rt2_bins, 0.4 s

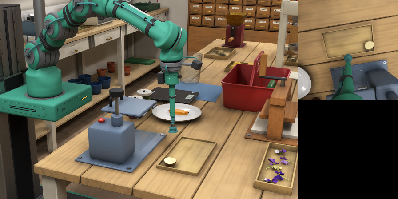R 741 -236 71, 6 -3 -100, 0 -100 3, 40. Camera 1154 -1427 612, -37 87 -32, 92 39 0

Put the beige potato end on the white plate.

0 148 64 123 127 125 128 0
